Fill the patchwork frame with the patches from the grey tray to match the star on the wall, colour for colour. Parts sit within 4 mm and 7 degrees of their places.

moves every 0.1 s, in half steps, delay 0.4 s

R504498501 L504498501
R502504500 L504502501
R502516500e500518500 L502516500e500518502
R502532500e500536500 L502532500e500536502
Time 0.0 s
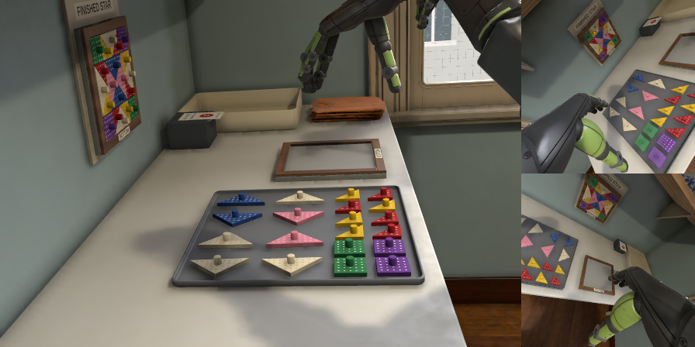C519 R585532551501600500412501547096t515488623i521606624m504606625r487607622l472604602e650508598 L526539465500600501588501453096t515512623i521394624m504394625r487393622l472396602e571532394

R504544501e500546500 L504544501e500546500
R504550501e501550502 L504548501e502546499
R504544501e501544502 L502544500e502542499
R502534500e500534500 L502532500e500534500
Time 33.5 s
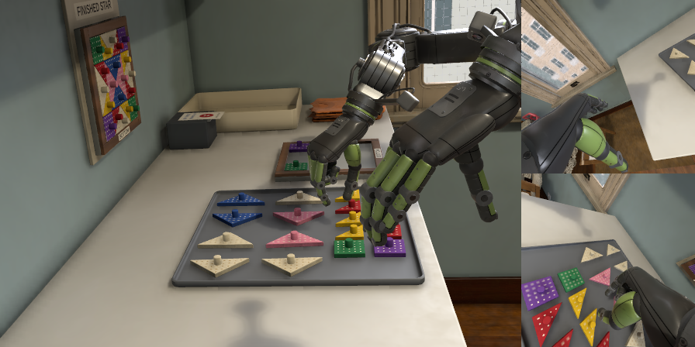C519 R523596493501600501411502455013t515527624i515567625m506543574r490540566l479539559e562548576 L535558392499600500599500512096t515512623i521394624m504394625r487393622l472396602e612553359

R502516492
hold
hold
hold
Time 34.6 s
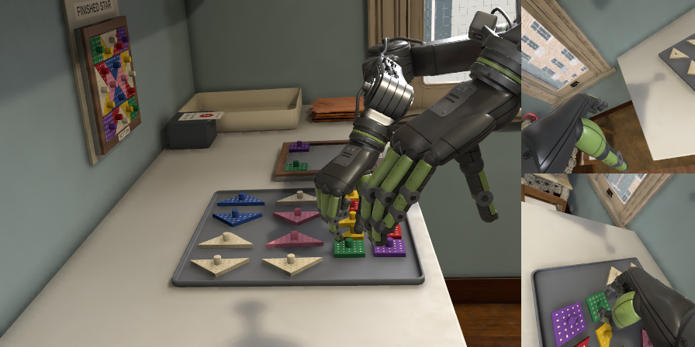C519 R524602478501600501417501445013t515527624i515567625m506543574r490540566l479539559e558552567 L535558392499600500599501512096t515512623i521394624m504394625r487393622l472396602e612553359

R501516502
R501514502t500505500i500495500
R501508502t500504500i500494500
R501504502t500504500i501495500
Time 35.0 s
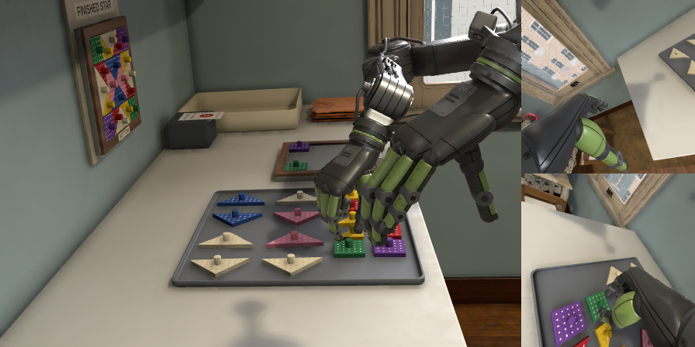C519 R524603478501600501417501445012t515528624i515566626m506543574r490540566l479539559e558552567 L535558392499600500599501512096t515512623i521394624m504394625r487393622l472396602e612553359

Rt500504500i501494500
Rt500501500i500497500
Rt501504498i501495498m500500499r500500499
Rt501506498i501493497m500500497r500500497l500500497
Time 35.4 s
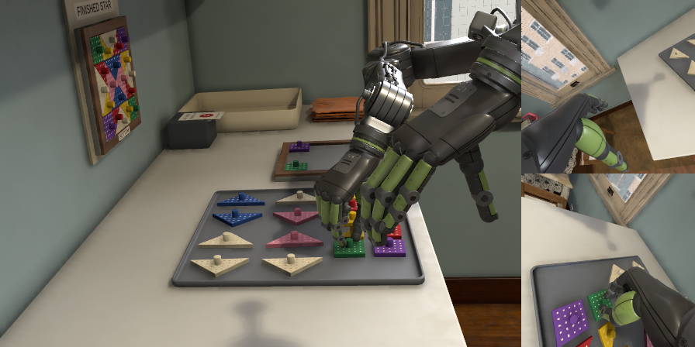C519 R524605478501600501417501445003t515533624i516559626m506543574r490540566l479539559e558554567 L535558392499600500599501512096t515512623i521394624m504394625r487393622l472396602e612553359

R501494502t500508498i501492498
R502486500t500508498i501493498m500500497r500500497
R501478502m500500497r500500497l501501498
R504468509m500500497r500500497l501501498e500478508
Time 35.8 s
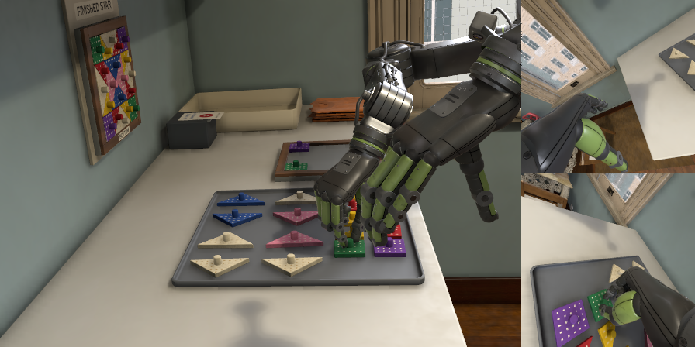C519 R524605478501600501417501445002t515534624i516557626m506543573r490540566l479539559e558554567 L535558392499600500599501512096t515512623i521394624m504394625r487393622l472396602e612553359

R505460520
R508454543t501507498m500500497r500501498l500500498
R514454569
R518466597
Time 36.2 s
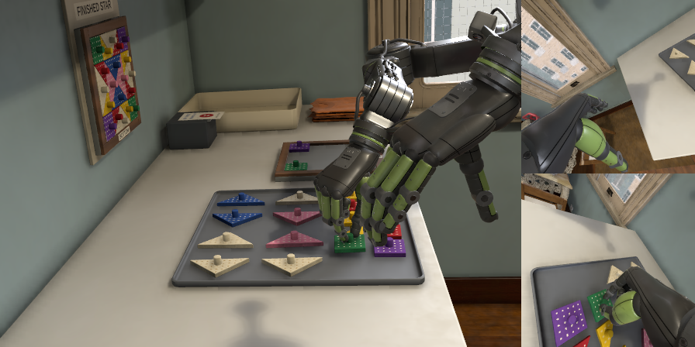C519 R524602478501600501417501445001t515534624i516557626m506544569r491540562l479540555e558553567 L535558392499600500599500512096t515512623i521394624m504394625r487393622l472396602e612553359

R523482619m500501499r499501499
R525490627e582488604
R523492627e593486599
R523492627e600482588
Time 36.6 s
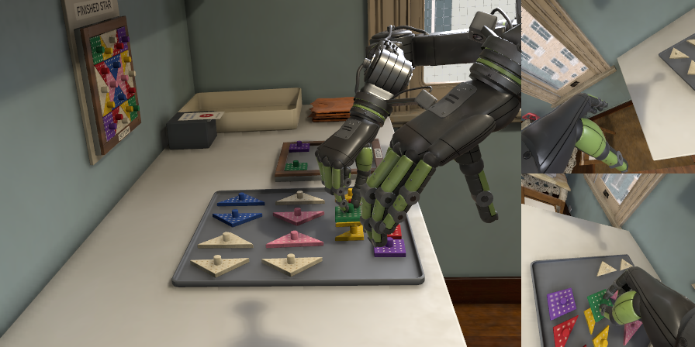C519 R526593490501600501417501445001t515534624i516557626m506544566r491541559l479540553e562547576 L535558392499600500599500512096t515512623i521394624m504394625r487393622l472396602e612552359

R525494627 Le498498500
R525494625500500500500
R523492625
R523500627
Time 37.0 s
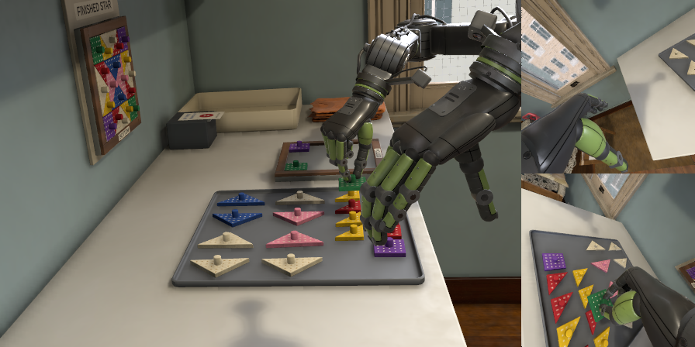C519 R531591518501600500417501445001t515534624i516557626m507545566r490541559l479540553e579545598 L535558392499600500599501512096t515512623i521394624m504394625r487393622l472396602e612552359

R522500629
R523502627
R523502625
R525504627
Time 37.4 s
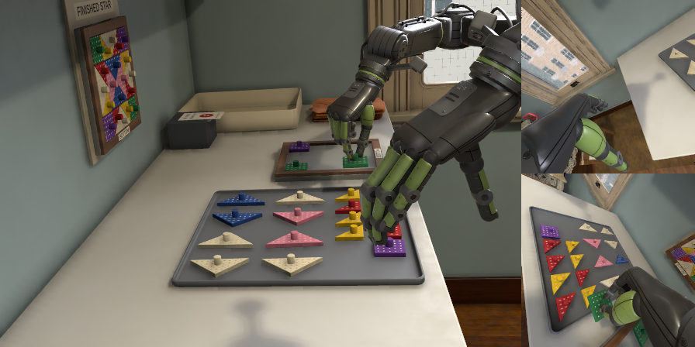C519 R536590545500600500417500445001t515534624i516557626m507545566r490541559l479540553e604542614 L535558392500600500599500512096t515512623i521394624m504394625r487393622l472396602e612552359

R523506627
R523508625
R524510623
R518514603
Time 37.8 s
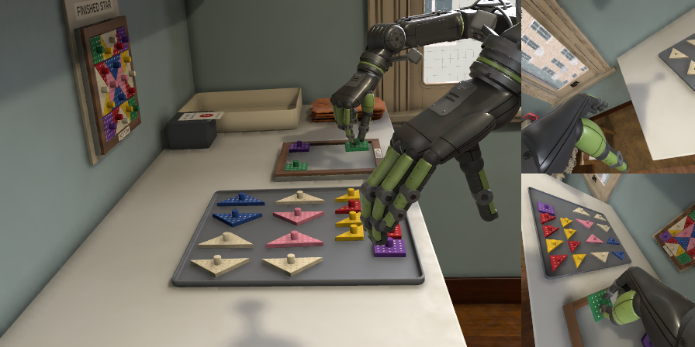C519 R542591577501600499416500445001t515534624i516557626m507545566r490541559l479540553e630539618 L535558392499600500599501512096t515512623i521394624m504394625r487393622l472396602e612552359

R514522578e510508500
R509530549
R506532528
R502520509
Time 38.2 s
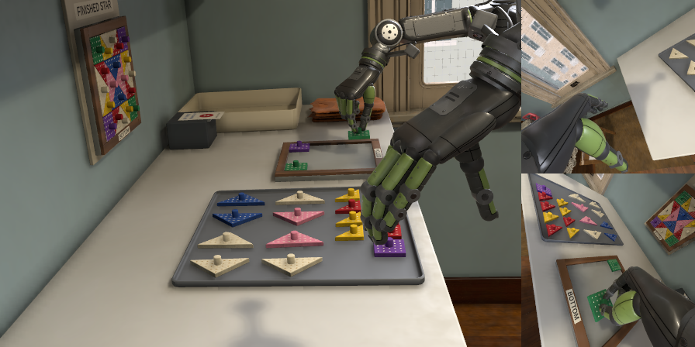C519 R547594603501600499416500445001t515534624i516557626m507545566r490541559l479540553e639538618 L535558392499600500599501512096t515512623i521394624m504394625r487393622l472396602e612552359

R502506500
hold
hold
hold
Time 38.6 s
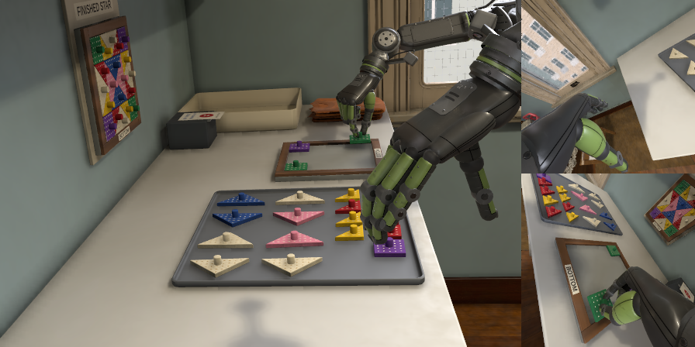C519 R548600610501600499417500445001t515534624i516557626m507545566r490541559l479540553e639539618 L535558393499600500599501512096t515512623i521394624m504394625r487393622l472396602e612552359

hold
R499498496
hold
R499498496
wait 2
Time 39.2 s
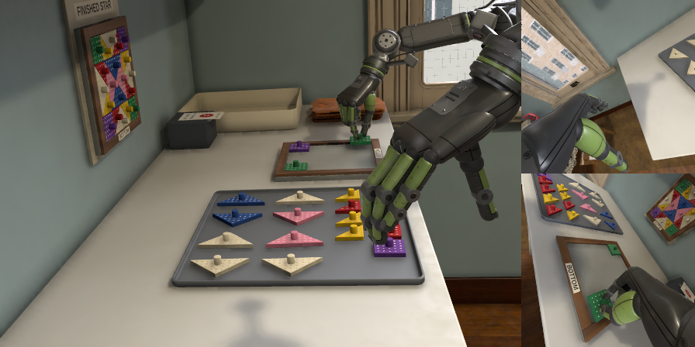C519 R548600610501600500417500445001t515534624i516557626m507545566r490541559l479540553e639539618 L535558392499600500599501512096t515512623i521394624m504394625r487393622l472396602e612552359

hold
R500500498
R501504496
R501508496
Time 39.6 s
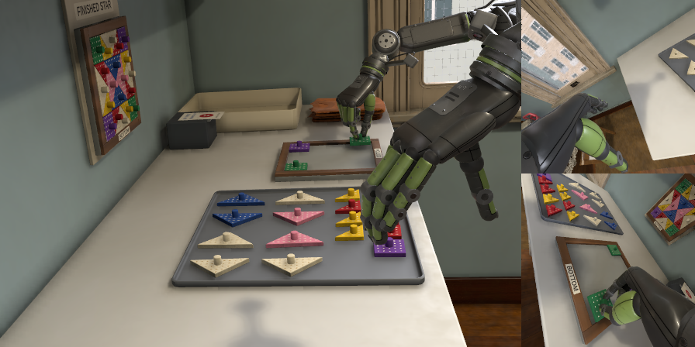C519 R548600610501600500417500445001t515534624i516557626m507545566r490541559l479540553e639539618 L535558392499600500599501512096t515512623i521394624m504394625r487393622l472396602e612552359

R502510499
R506508501
R509504506
R507502504
R504504501
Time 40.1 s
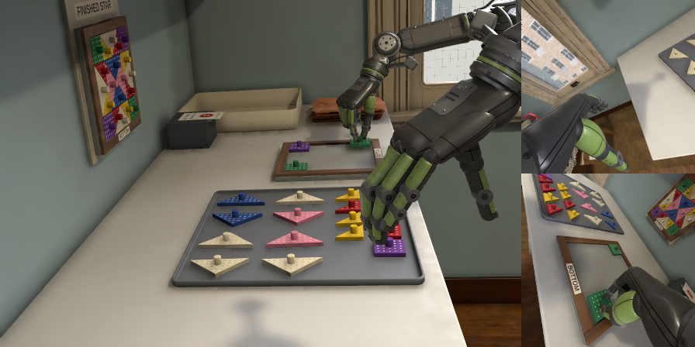C519 R548602609501600500417500445001t515534624i516557626m507545566r490541559l479540553e638539618 L535558392499600500599501512096t515512623i521394624m504394625r487393622l472396602e612552359

hold
hold
Rt502505499i501494498
Rt500502500i500498500
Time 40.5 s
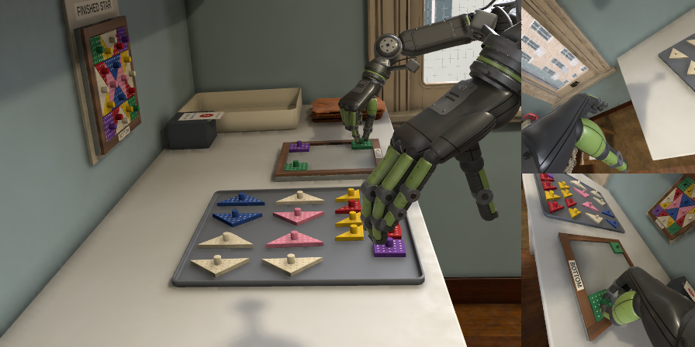C519 R549603610501600500417500445001t515535624i516557626m507545566r490541559l479540553e639539618 L535558392499600500599501512096t515512623i521394624m504394625r487393622l472396602e612552359

Rt500499500i500501500
Rt500497500i500503500
Rt500495500i499505500
Rt500492500i499509499m500499503r500500502l500499502
R500500498t500495500i499510499m500499505r500500504l500499504
Ri499509499m500501504
R500498500i499504500m500501503r500501503l500500503
R500488500i500499500m500500502r500500502
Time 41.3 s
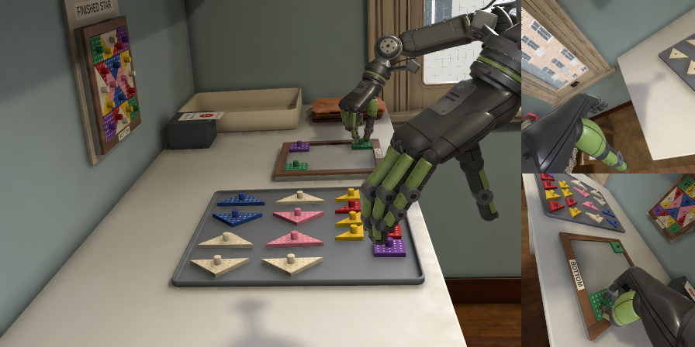C519 R550603610501600500417501445007t515530624i516561626m507545566r490541559l479540553e639539618 L535558392499600500599501512096t515512623i521394624m504394625r487393622l472396602e612552359

R499478498i500497500m500500502r500500502l500500502
R500468490i500497500
R501466480500498500500m500500502r500499501l501500501
R498474458500496500500r500499501
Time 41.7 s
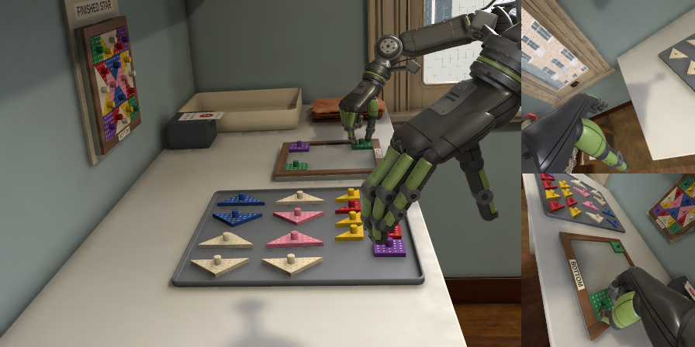C519 R550603611501600500417501445015t515527624i515571625m507545571r490541563l478539558e639539618 L535558392499600500599501512096t515512623i521394624m504394625r487393622l472396602e612552359

R494486431500496500500
R493490402500496500500r500500501
R492488381500494500500
R490488370500492500500
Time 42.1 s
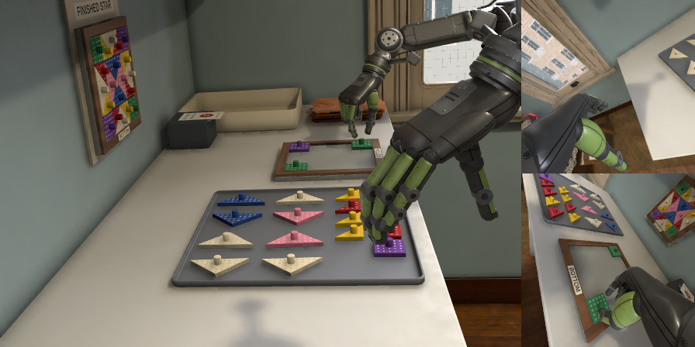C519 R549598608501600500417500444014t515526624i515568625m507544573r490541565l478539559e640538618 L535558392499600500599501512096t515512623i521394624m504394625r487393622l472396602e612552359

R491490368500492500500
R490492370498494500500
R492494371498494500500
R492494372500492500500
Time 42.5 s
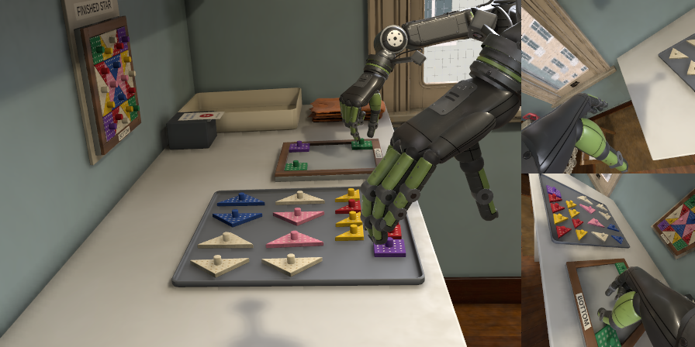C519 R548595585501600500420501440014t515526624i515568625m507544573r490540566l479539559e635537618 L535558392499600500599501512096t515512623i521394624m504394625r487393622l472396602e612552359

R492496371500492500500
R492498371498494500500e391518476
R492500372498494501500e388512462
R492500372500494502500e383514449
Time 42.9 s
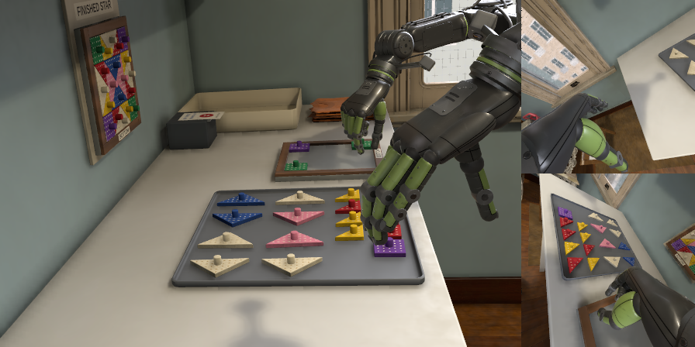C519 R546594556501600501423501436014t515526624i515568625m507544573r490540566l479539559e619540618 L535558392499600500599501512096t515512623i521394624m504394625r487393622l472396602e612552359

R492504371500494500500e378516433
R492504371500494500500
R494504373500492500500
R494506373498492500500
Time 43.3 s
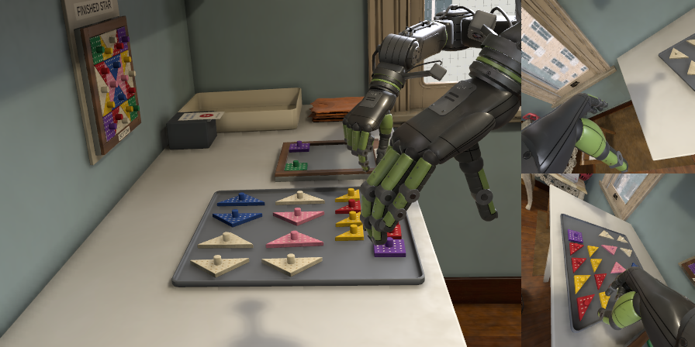C519 R544594532501600500426501432014t515526624i515568625m507544573r490540566l479539559e601543612 L535558392499600500599501512096t515512623i521394624m504394625r487393622l472396602e612552359

R493508375500494500500
R496512396500494502500
R498516421
R498522448498498501500e477510451
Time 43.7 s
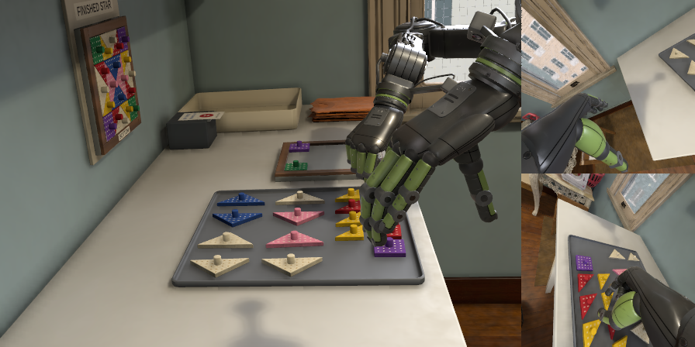C519 R541595500501600501431502428014t515526624i515568625m507544573r490540566l479539559e570548589 L535558392499600500599500512096t515512623i521394624m504394625r487393622l472396602e612552359

R498524473e490510475
R500516492500498500500
R502504499500498500500
R502498500
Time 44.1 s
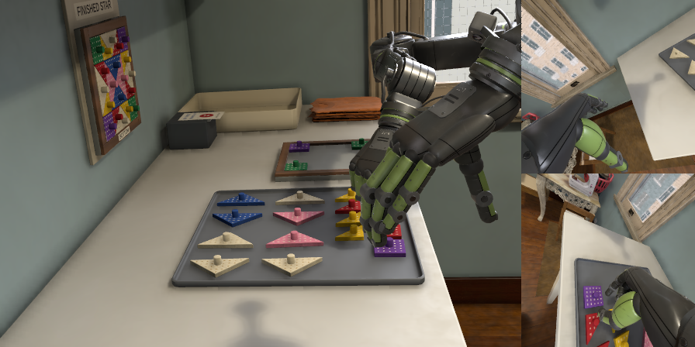C519 R540599478501600501433501426014t515526624i515568625m507544573r490540566l479539559e560551572 L535558392500600500599500512096t515512623i521394624m504394625r487393622l472396602e612552359

hold
hold
hold
R501498504
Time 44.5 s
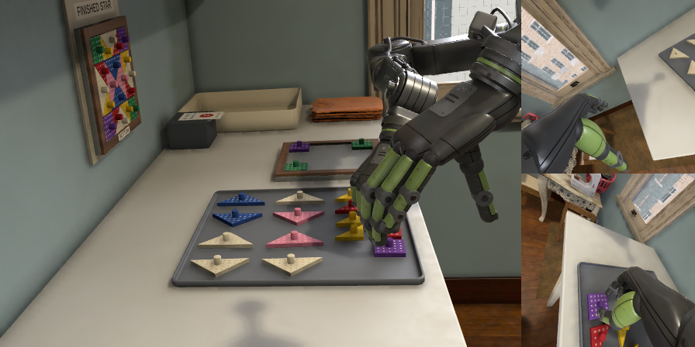C519 R540602476501600501434501425014t515526624i515568625m507544573r490540566l479539559e560552570 L535558392499600500599500512096t515512623i521394624m504394625r487393622l472396602e612552359

R502498507
hold
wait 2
R501508502t500505500i500496500
R501516502
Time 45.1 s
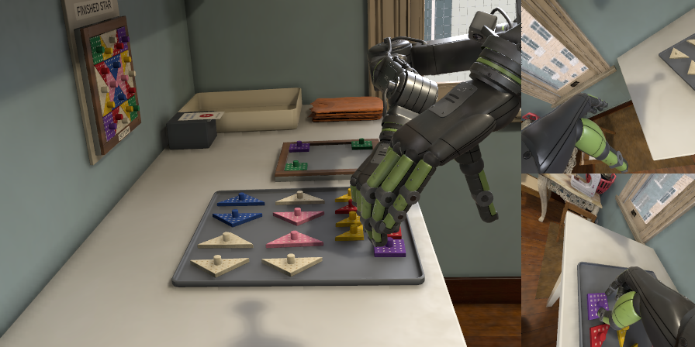C519 R540602476501600501434501425014t515526624i515568625m507544573r490540566l479539559e560552571 L535558392499600500599500512096t515512623i521394624m504394625r487393622l472396602e612552359

R501516502t500505500
R502510500t500504500i500496500
Rt500504500
Rt500504500i500496500
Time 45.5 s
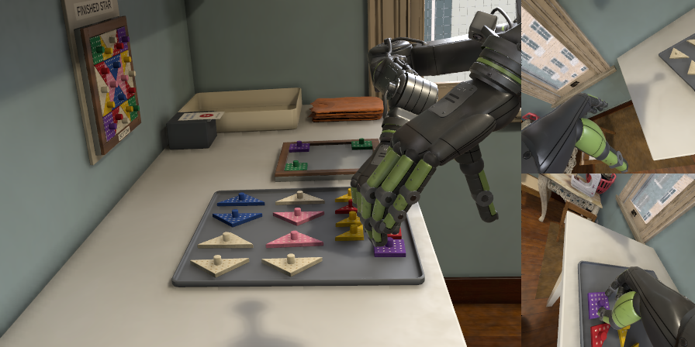C519 R540604477501600501434501425009t515530624i515565625m507544574r490540566l479539559e560553571 L535558392499600500599500512096t515512623i521394624m504394625r487393622l472396602e612552359

R501498502t500504500i500496500
Rt500505500i500496500
R501496502t500502499i500498499
R501494502t501506498i501494498m500499498r500500498l500500498
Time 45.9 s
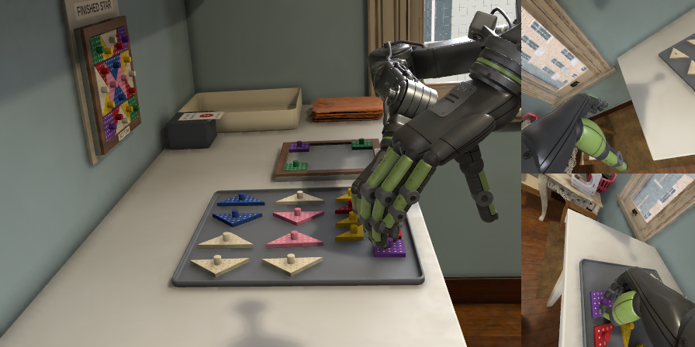C519 R540606476501600501434501425003t515535624i515561625m507544574r490540566l479539559e560554571 L535558392499600500599500512096t515512623i521394624m504394625r487393622l472396602e612552359

R501488502m500500497r500500497
R501480504t501507498i501494498r500500497l500500497
R502468509t500507498m500500497r500500497
R502458517m500500497r500500497l501501498
R503452540m500500497r500500497l501501498
